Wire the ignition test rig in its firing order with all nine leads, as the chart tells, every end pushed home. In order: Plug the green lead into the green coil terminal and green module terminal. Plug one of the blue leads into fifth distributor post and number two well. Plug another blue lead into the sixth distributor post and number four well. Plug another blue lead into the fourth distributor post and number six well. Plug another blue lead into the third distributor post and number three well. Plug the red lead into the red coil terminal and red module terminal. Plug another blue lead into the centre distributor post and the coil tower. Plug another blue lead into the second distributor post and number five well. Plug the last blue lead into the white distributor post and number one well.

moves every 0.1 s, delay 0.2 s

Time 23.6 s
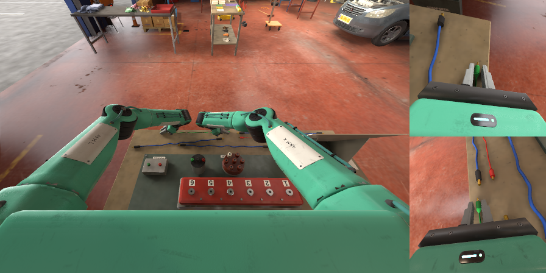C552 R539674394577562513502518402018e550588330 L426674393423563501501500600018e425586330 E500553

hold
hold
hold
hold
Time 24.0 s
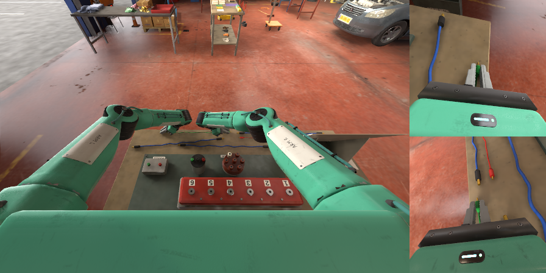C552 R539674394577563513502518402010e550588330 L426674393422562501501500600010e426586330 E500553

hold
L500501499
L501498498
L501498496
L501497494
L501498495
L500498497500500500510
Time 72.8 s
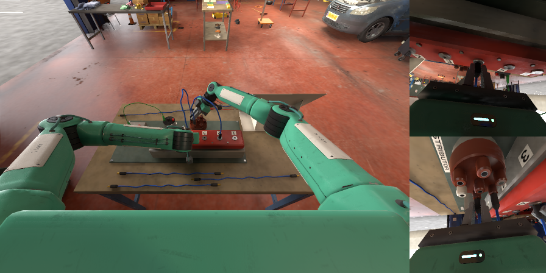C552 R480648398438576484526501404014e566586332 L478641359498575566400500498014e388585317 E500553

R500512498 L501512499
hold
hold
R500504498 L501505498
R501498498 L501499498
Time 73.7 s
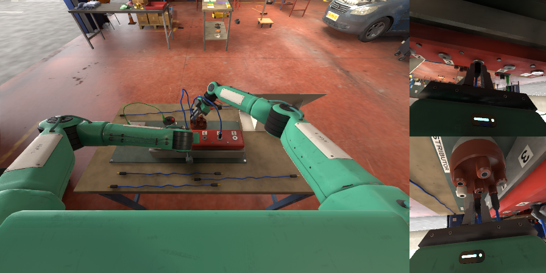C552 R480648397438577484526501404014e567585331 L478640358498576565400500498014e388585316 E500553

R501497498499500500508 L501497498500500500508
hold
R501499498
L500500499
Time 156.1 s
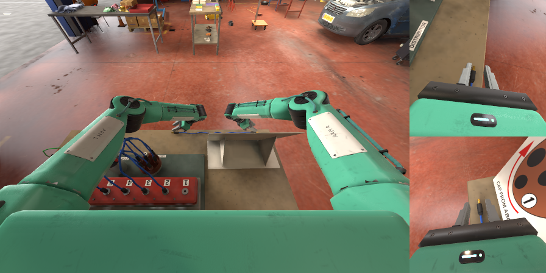C552 R580665393577564501501501400026e583573332 L448663392423564506498488599021e435579332 E500553

R502517499 L501517499
R499513499 L499513498
R499509499 L499510498
R499504498 L499504499
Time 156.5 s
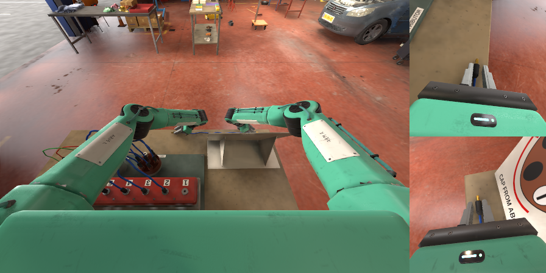C552 R581674393577564501501500400021e581581330 L449672392423564506499490599021e439586330 E500553

L500502498
hold
R500502499500500501478 L500502499500500500479
hold
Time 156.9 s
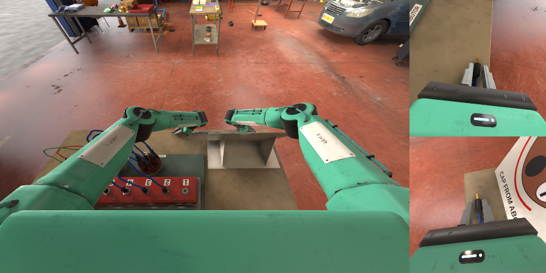C552 R581675394577563502501501400022e580584330 L449674392423563506499489599021e441588330 E500553

L500502499500500499500
hold
hold
hold
R499488499500499504500 L500488500500501496500
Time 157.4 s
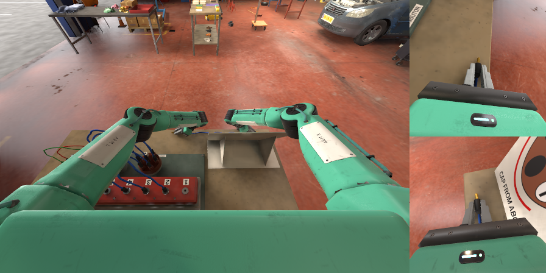C552 R581675394577564501501501400014e580584331 L450674392423563506499490599014e442588330 E500553

R497473497500499508500 L500475500499503491500
R494459492500500514500 L500465498498505486500e458463508
R489450485500499519500 L500463495496508481500e452462505
R484445479500499520500e546459488 L499464494494510479500e449467499
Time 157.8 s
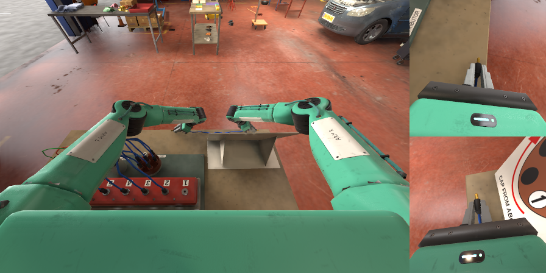C552 R580668392571570502503501400014e586578329 L450667391429570508502491600014e434582330 E500553

R479445475499499520500e541464485 L498466493493511480500
R475446474499498519500e535471484 L497470491493512481500
R472447473500498518500 L496472490493512482500
R469448472500498517500 L494474487493511483500
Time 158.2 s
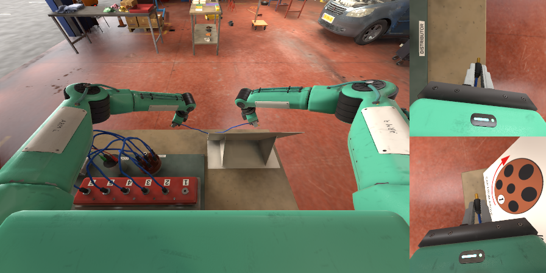C552 R572645384547588504505502400014e607560325 L450653390454588511516496599014e412567331 E500553

R467451471499498516500e517482488 L493476484493511484500
R463453469499498516500e514482489 L493478481492511484500
R460455468500498517500 L492479480492511484500
R458459467500497516500 L491481478492511485500
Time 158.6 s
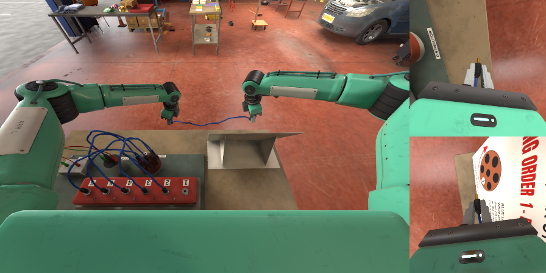C552 R558623372523597506507504400014e620550318 L448642383480598507533500594014e393561324 E500553

R456463464499497516500 L491483476492511486500
R454470461498497516500 L491486474492511487500
R451475459498496516500e497498502 L491487473491511487500
R450483457498495516500e496502504 L490490472491511487500
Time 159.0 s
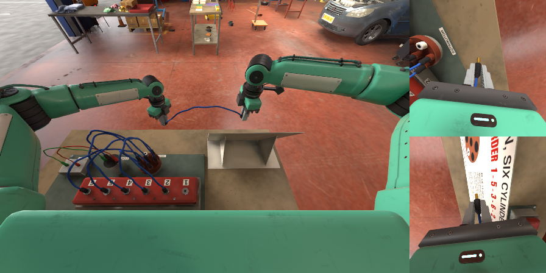C552 R540606357499600506510506401014e624545314 L444634374503600497549502587014e378560315 E500553

R450491454498495516500e494508506 L489492470491511488500
R452501452497495515500e492512508 L488494471491510489500
R453508451497495514500 L487496472491510490500
R456515452496496513500 L486499473491510490500
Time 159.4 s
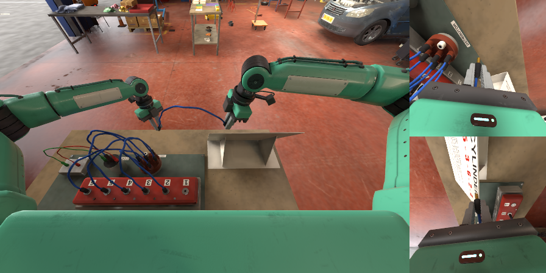C552 R518601338476597503516507402014e623546315 L440630361519596482563502577014e367561306 E500553

R459521451496496513500 L485501474492509491500e489504487
R462526451496496512500 L485502476492509493500
R465529452495496511500 L485503477492508493500
R467533454495496511500 L484506478492508493500
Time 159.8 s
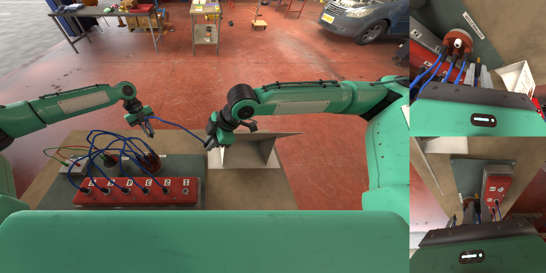C552 R499608318458591496521506402014e616555320 L433630350529590467574501567014e361563298 E500553

R470536457496497511500 L485508480493508494500
R475535463496498509500e484541501 L487511483494507495500
R482531471497498507500 L491512486495505496500
R488527480497498506500 L494514490495504498500
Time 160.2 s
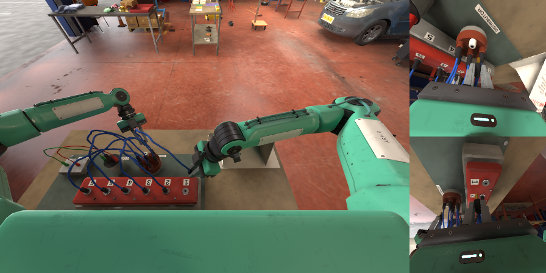C552 R485623299445582488525502403014e607572324 L426634341533582453582500557014e357566293 E500553

R493523487498499505500 L497515493496503498500
R498513494499499503500 L499509497498502499500
R500504497
L501499499
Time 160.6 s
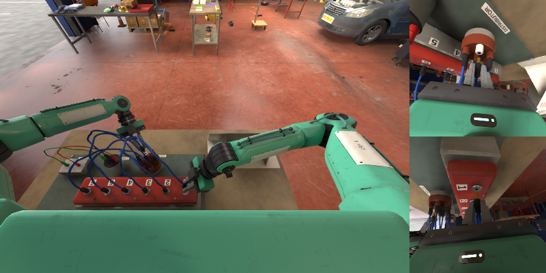C552 R480635291439577483528501404014e604586322 L424640338534577446585500553014e357570293 E500553

hold
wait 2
R502499499
R502498499 L501498499
hold
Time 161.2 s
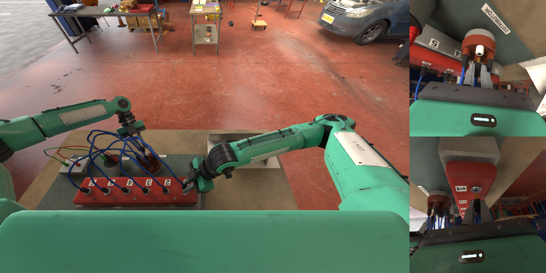C552 R480635291439577483528501404014e604587322 L424641338533577446585500552014e358571293 E500553

hold
hold
R501504499500501501500 L501503499
R501508499 L501507499
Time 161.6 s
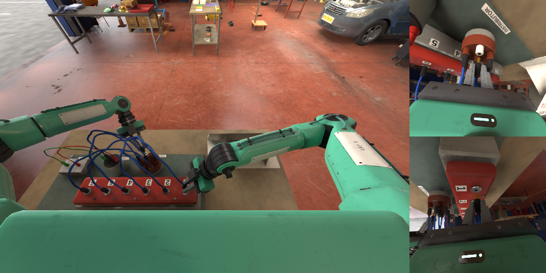C552 R480635291439577483528501404014e604587322 L424640338533577446585500552014e357570293 E500553

R501509499 L501509499
R501509499 L501509499e504502505
R500509499 L501508498
R501510499500501499500 L501506498
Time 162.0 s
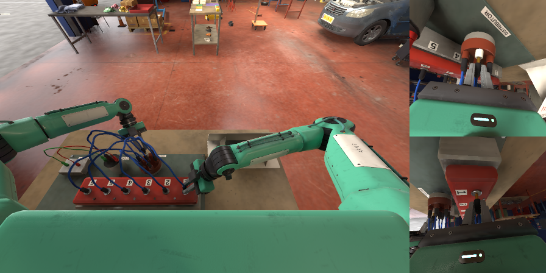C552 R480638291438576483527501404014e604589321 L423644338533577446585500552014e358572293 E500553

hold
L501502499
R502508500
hold
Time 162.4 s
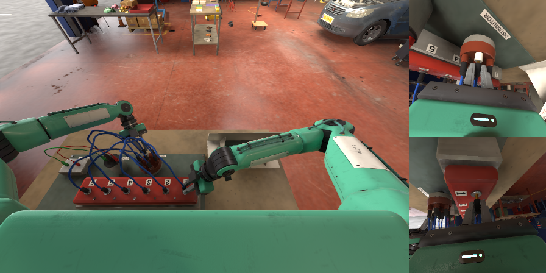C552 R480640291437576483527501404014e605590320 L424646338533577446585500552014e359572294 E500553

hold
hold
R502504499 L501502499
R501508499 L501506499
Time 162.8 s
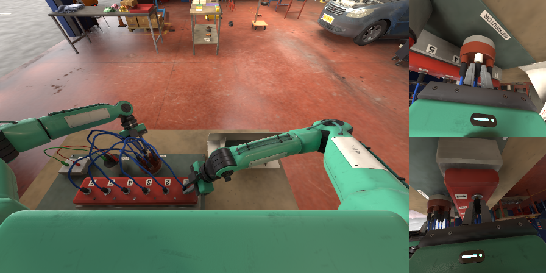C552 R480641291438576483527501404014e605591320 L424646338533577446585500552014e359572294 E500553

R501510499 L501509498
R501512499 L501512498
R501512499
hold
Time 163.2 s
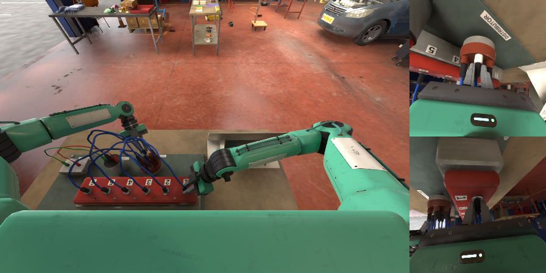C552 R479642292436575484527502404014e604592320 L423647339534577445585500552014e359573295 E500553

hold
R501505499 L501504499
R501499499 L501498499
R502498499 L501497499
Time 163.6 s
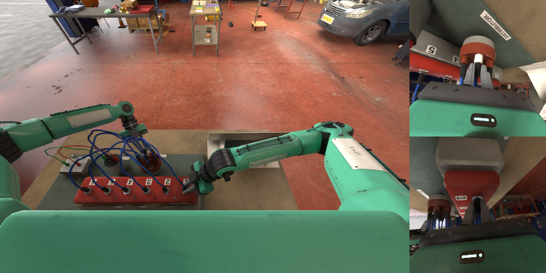C552 R479642293436575484527502404014e605592320 L423647339534576445585500552014e359573296 E500553

hold
hold
R502498499500500499510 L501497499500500500510
R502498499500500499508 L501497499500500500508
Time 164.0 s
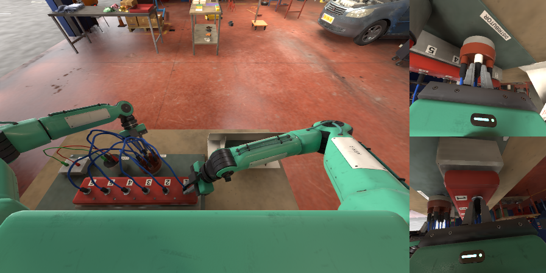C552 R480641291437576483527501404014e605592319 L424647338534577446585500552014e359573294 E500553

hold
hold
R505494500 L498493504
R513483502 L493482511
